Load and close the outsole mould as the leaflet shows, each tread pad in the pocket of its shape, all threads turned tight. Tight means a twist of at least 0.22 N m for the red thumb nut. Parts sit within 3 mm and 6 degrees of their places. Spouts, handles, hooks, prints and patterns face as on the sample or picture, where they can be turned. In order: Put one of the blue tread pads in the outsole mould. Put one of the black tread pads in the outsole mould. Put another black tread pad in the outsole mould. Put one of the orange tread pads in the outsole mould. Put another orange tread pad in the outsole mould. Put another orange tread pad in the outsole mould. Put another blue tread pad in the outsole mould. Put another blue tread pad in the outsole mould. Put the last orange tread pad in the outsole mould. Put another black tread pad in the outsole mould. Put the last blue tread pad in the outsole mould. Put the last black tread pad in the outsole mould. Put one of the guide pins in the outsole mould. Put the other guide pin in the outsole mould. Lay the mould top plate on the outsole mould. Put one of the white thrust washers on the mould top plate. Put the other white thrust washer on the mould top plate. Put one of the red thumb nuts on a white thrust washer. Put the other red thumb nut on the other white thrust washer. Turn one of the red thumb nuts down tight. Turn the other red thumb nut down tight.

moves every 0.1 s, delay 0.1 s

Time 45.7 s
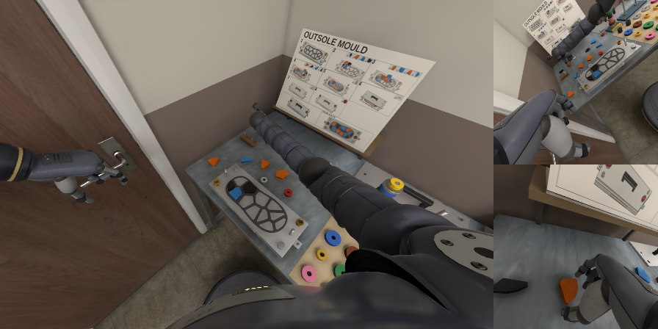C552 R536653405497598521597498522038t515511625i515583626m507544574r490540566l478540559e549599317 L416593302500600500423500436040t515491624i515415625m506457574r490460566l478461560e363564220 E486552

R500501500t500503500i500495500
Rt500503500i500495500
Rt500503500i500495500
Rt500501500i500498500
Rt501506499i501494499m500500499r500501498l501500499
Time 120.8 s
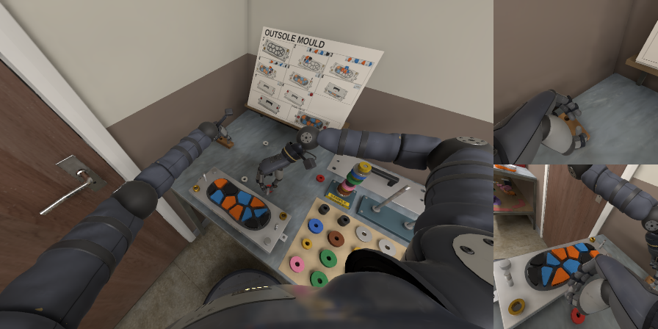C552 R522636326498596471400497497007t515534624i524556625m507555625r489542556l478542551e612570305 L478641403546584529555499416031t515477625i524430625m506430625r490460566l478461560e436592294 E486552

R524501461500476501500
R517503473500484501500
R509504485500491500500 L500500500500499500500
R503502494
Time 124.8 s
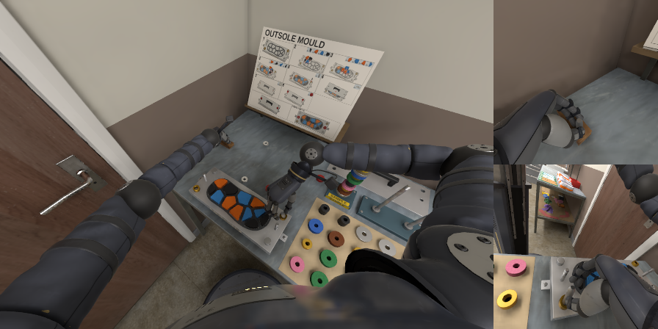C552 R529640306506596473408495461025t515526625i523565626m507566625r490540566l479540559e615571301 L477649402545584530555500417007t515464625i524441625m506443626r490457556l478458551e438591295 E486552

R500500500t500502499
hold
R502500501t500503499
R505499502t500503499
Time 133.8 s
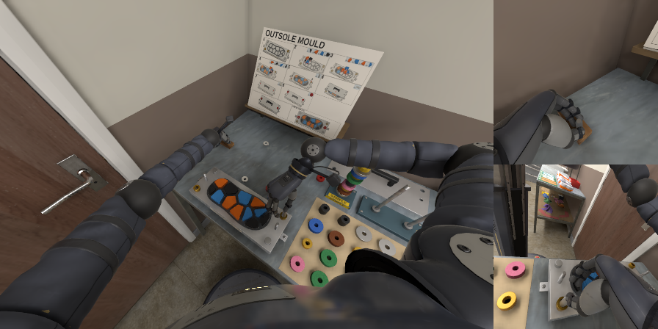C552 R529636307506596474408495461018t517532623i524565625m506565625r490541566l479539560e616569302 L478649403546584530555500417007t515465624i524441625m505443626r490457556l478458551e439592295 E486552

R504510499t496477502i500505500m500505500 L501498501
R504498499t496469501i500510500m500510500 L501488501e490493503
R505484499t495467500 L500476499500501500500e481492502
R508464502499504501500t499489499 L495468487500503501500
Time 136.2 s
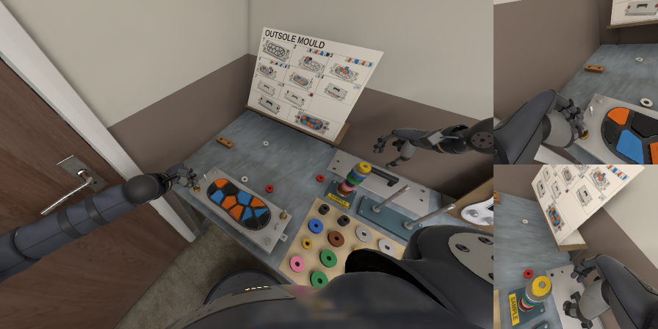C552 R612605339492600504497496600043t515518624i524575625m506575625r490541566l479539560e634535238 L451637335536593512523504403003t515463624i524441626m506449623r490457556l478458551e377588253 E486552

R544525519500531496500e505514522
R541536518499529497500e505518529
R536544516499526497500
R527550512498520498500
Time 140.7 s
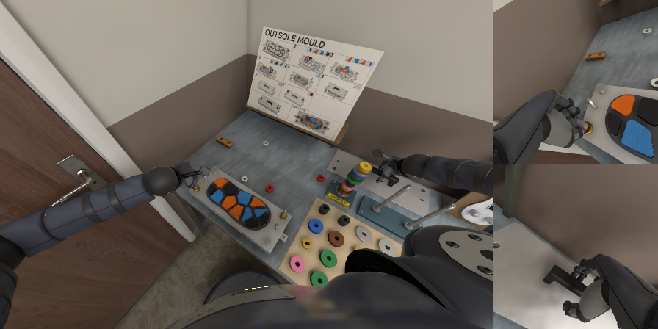C552 R640649350502600503560496580043t515518624i524575625m506575625r490541566l479539560e635551267 L450638335509600503522501402005t516463624i524441625m507446625r490457556l478458551e383587265 E486552

L499501501498500502500
L500503501498500502500
L501504500
L500504499
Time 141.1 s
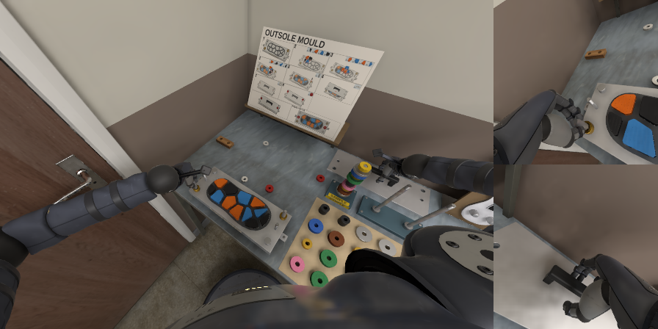C552 R640649350502600503560496580043t515518624i524575625m506575625r490541566l479539560e635551267 L450639335506600501522500402005t516463624i524441625m507446625r490457556l478458551e384587266 E486552

L500504499
L499503500
hold
Lt503490497i498509497
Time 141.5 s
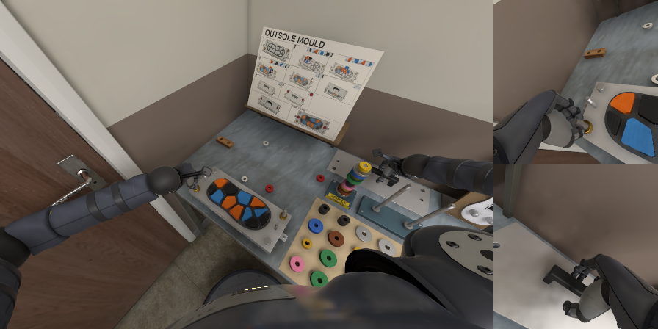C552 R640649350502600503560496580043t515518624i524575625m506575625r490541566l479539560e634551267 L450640335506600501522500402004t516463624i524441625m507446625r490457556l478458551e384588266 E486552

Lt503488496i498510497m500501500
hold
L500503500
L500505500
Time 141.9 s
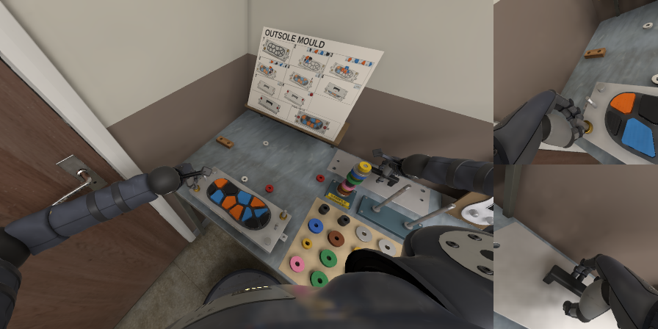C552 R640649350502600503560496580043t515518624i524575625m506575625r490541566l479539560e634551267 L450640335506600501522500402004t516463624i524441625m507446625r490457556l478458551e384588266 E486552

L499506499
L499506499
L499506500
L499506500
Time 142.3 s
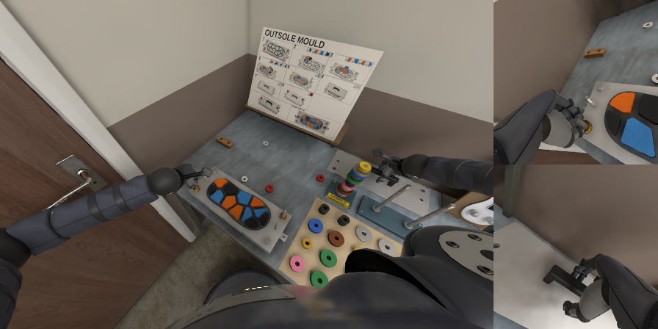C552 R640649350502600503560496580043t515518624i524575625m506575625r490541566l479539560e634551267 L450641335506600502522500402003t516462624i524441626m507447625r490457556l478458551e384588266 E486552

L499506499
hold
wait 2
L499503500t502494498i499506498
L499501500t500501500i500501500
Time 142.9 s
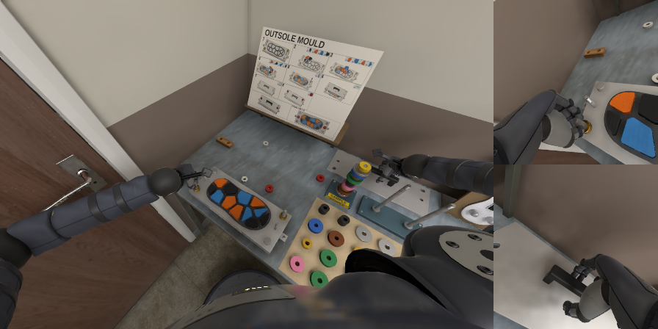C552 R640649350502600503560496580043t515518624i524575625m506575625r490541566l479539560e634551267 L450641335506600502522500402003t516462624i524441626m507447625r490457556l478458551e384589266 E486552

L499500500t500502500i500498500m500498500
L500499499t500503500i500497500m500497500
L500495499t500503500i500496500m500495500
L500491500t500506500i500494499m500489500r500501502l500501501
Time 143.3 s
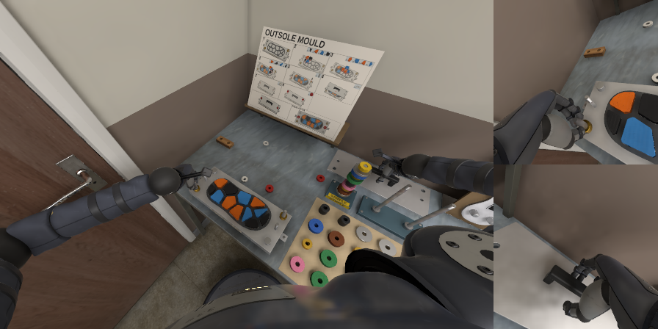C552 R640649350502600503560496580043t515518624i524575625m506575625r490541566l479539560e635551267 L450641335506600501522499402009t516465624i525438626m507445625r490457556l478458551e384588266 E486552

L500486500t500506500i499495499m500490500r500500504l500502504
L500482501i499499500r500501505l500501503
L500484504t499502500r500503505l501501505
L499488508r500503504l501501504
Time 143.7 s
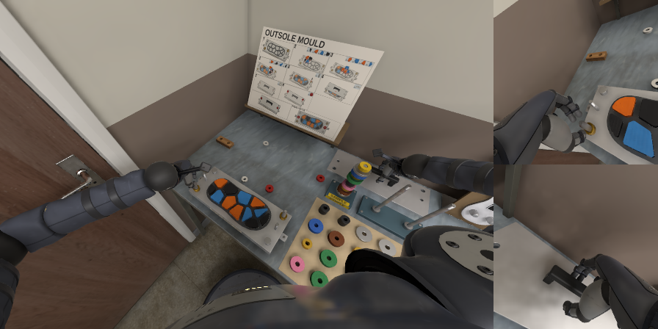C552 R640649350502600503560496580043t515518624i524575625m506575625r490541566l479539560e635551267 L450635335506600501522500403022t516471624i524433625m507434625r490458560l478460554e384586267 E486552

L499494512m500500501r500502503l501501504e502493507
L499499513r500500502l500500502
L500501509r500500502l500500502
hold
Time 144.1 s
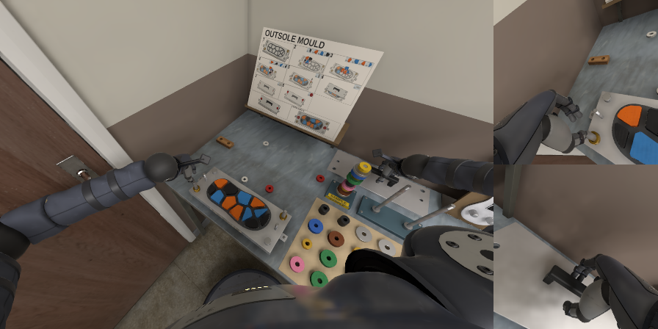C552 R640649350502600503560496580043t515518624i524575625m506575625r490541566l479539560e634551267 L450633340506600501522499403022t515471624i524435626m507434626r490460564l479461559e385584269 E486552

Lr500500502
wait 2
L500502500
L501504500
L501505499
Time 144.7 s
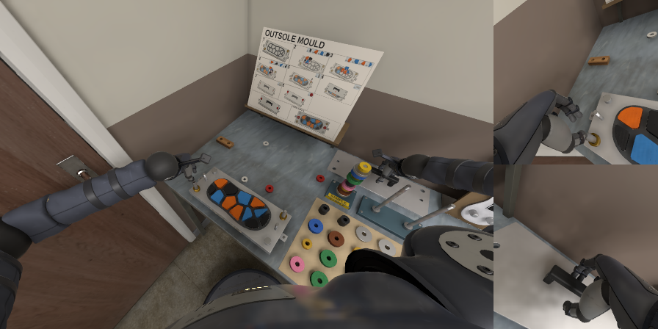C552 R640649350502600503560496580043t515518624i524575625m506575625r490541566l479539560e634551267 L450633340506600501522500402022t515471624i524435626m507434626r490460566l479461560e385584270 E486552

L500504499
L500505498
L500506498
L500509497
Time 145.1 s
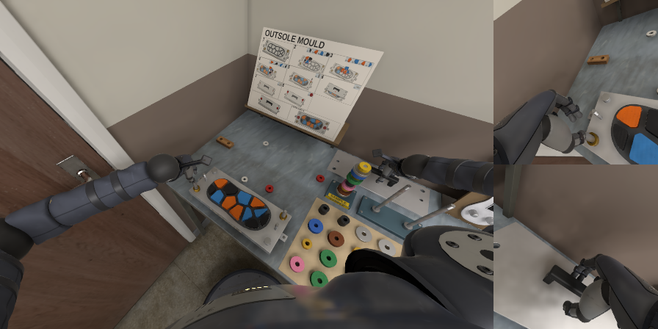C552 R640649350502600503560496580043t515518624i524575625m506575625r490541566l479539560e634551267 L450635340506600501522500402021t515471624i524435626m507434626r490460566l479461560e385585270 E486552

L500511498t500502501
L499510498
hold
hold
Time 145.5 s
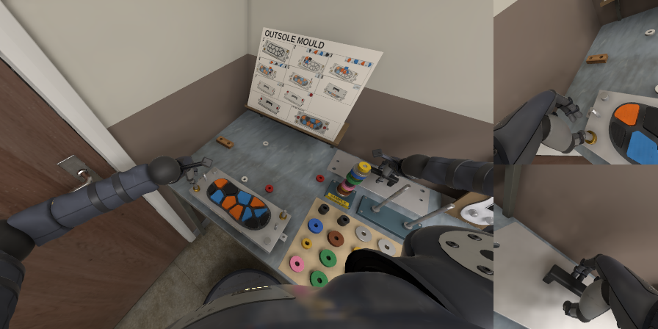C552 R640649350502600503560496580043t515518624i524575625m506575625r490541566l479539560e634551267 L451636339506600501522500402022t515472624i524435626m507434626r490460566l479461560e385586269 E486552

L499506500
hold
Lt501500500
L499506501
L498507503
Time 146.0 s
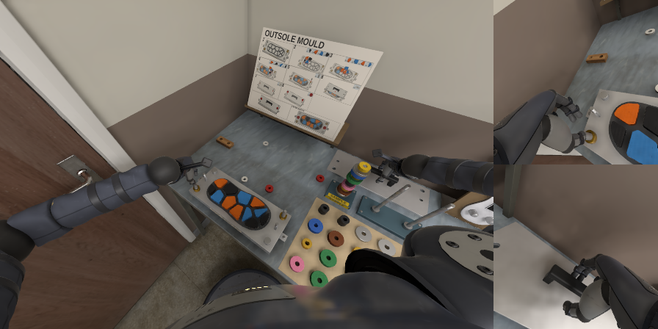C552 R640649350502600503560496580043t515518624i524575625m506575625r490541566l479539560e634551267 L451636339506600501522499402023t514473625i524435626m507434626r490460566l479461560e385586269 E486552

L498509503t502499500
L498510501
L499511500t502497500
R499500501500501500500
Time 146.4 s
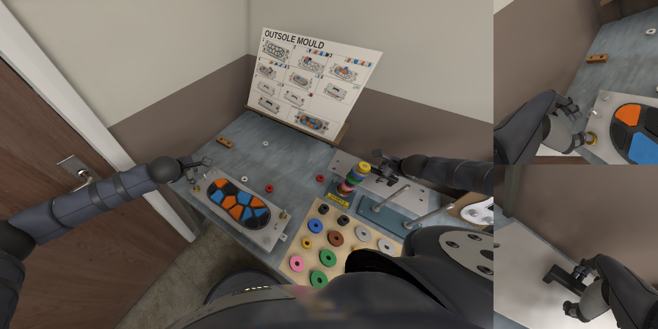C552 R640649350502600503560496580043t515518624i524575625m506575625r490541566l479539560e634551268 L450637341507600501522500402023t515473624i524435626m507434626r490460566l479461560e385586270 E486552

hold
R499501502500500500500
hold
hold
L497509501t502498501
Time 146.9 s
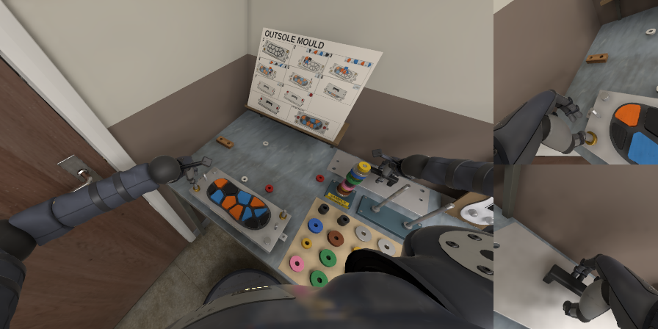C552 R640649350502600503560496580043t515518624i524575625m506575625r490541566l479539560e634551268 L450636341507600501522499402022t515472624i524435626m507434626r490460566l479461560e385586270 E486552

L496507501
L496504501
L498500500
L499492500
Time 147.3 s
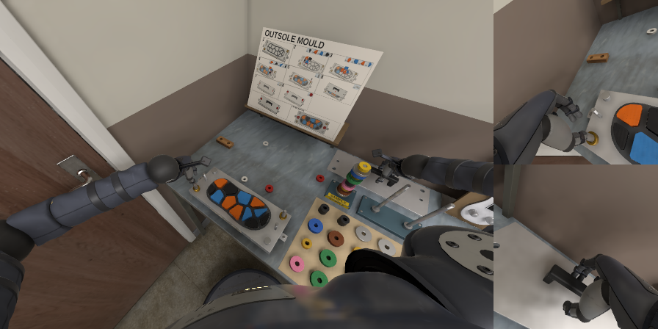C552 R640649350502600503560496580043t515518624i524575625m506575625r490541566l479539560e634551267 L450636340506600500522499402023t517472625i524435626m507434626r490460566l479461560e385586269 E486552

L500484500t500498499
L501478494t499500499e496489502
L502477490t498501500e494488501
L502485492t498502500
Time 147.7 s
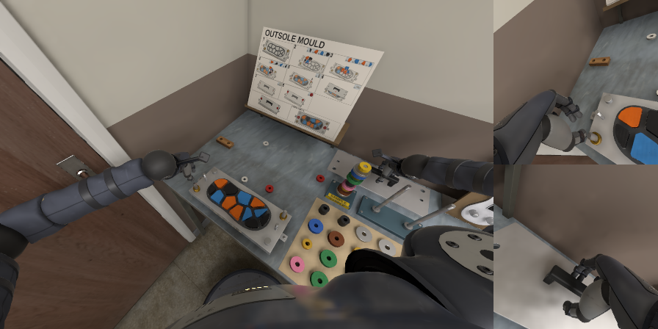C552 R640649350502600503560496580043t515518624i524575625m506575625r490541566l479539560e634551267 L450629339506600501522500403020t516470624i524435626m507434626r490460566l479461560e384584269 E486552

hold
L500500500
L500500500
Rt500504500i500497500m500496500
